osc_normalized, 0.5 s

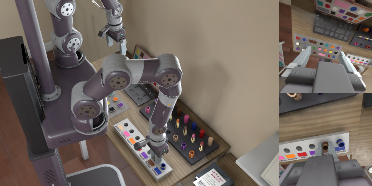R 304 -246 40, -1 0 -100, 27 -96 0, 20. L 293 275 254, 1 0 -100, 35 -94 0, 94. Base. Camera -28 -1000 1260, 23 67 -71, 94 -33 -1

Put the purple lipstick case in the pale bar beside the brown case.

[0.189, 0.031, 0.107, 0.009, 0.001, 0.000, 0.28, 0.002, -0.002, 0.000, 0.000, 0.000, 0.000, -1.00, 0.000, 0.000, 0.000]
